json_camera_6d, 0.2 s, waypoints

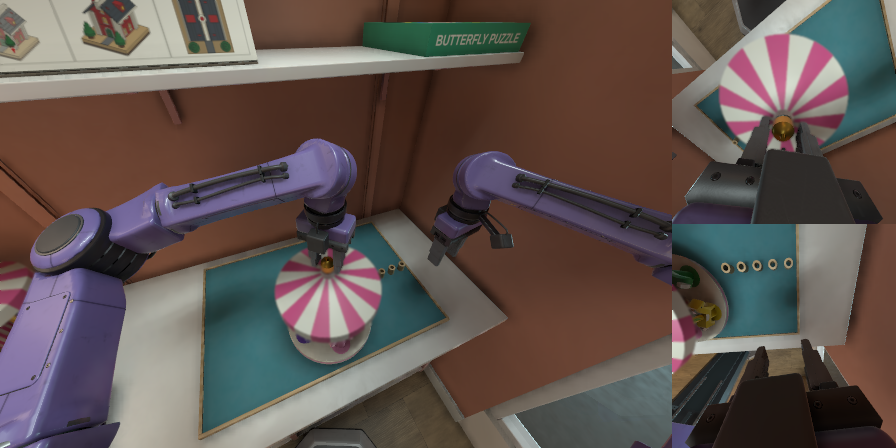R 253 71 529, 0 74 67, 87 -33 36, 48. L -18 79 462, -1 74 67, -93 -25 27, 39. Base. Camera 1428, 0 -74 -67
{"right": {"position": [0.253, 0.071, 0.529], "rotation": [-0.486, -0.590, 0.644, 0.874, -0.326, 0.361], "gripper": 0.048}, "left": {"position": [-0.018, 0.079, 0.462], "rotation": [-0.364, 0.622, -0.694, -0.931, -0.247, 0.267], "gripper": 0.039}, "base": [0.000, 0.000, 0.000]}

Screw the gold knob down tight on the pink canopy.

{"right": {"position": [0.253, 0.071, 0.529], "rotation": [-0.486, -0.590, 0.644, 0.874, -0.326, 0.361], "gripper": 0.048}, "left": {"position": [-0.018, 0.079, 0.462], "rotation": [0.193, 0.661, -0.725, -0.981, 0.127, -0.146], "gripper": 0.039}, "base": [0.000, 0.000, 0.000]}
